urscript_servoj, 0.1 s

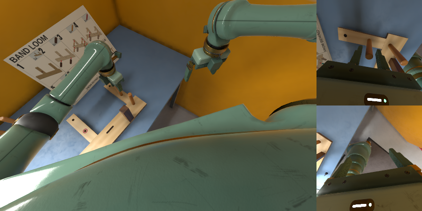R joints 83 68 -90 131 112 -102 94, 350 -258 231, -2 0 -100, 1 -100 0, 110. L joints 49 13 -55 83 87 -127 41, 478 99 106, -1 1 -100, -81 -58 0, 40. Torso joints 413. Base. Camera 110 4 628, 37 -13 -92, -30 -95 2
servoj([1.4399, 1.1796, -1.5667, 2.2778, 1.9607, -1.7808, 1.6484]) # right
rq_move(0) # right
servoj([0.8472, 0.2327, -0.9618, 1.4492, 1.5191, -2.2160, 0.7215]) # left
rq_move(163) # left
set_torso([0.413])
set_base([0.000, 0.000, 0.0000])

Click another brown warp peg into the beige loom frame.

servoj([1.4406, 1.1791, -1.5669, 2.2789, 1.9607, -1.7816, 1.6505]) # right
servoj([0.8837, 0.2793, -0.9630, 1.5316, 1.6263, -2.2933, 0.7974]) # left
set_base([0.000, 0.000, -0.0001])
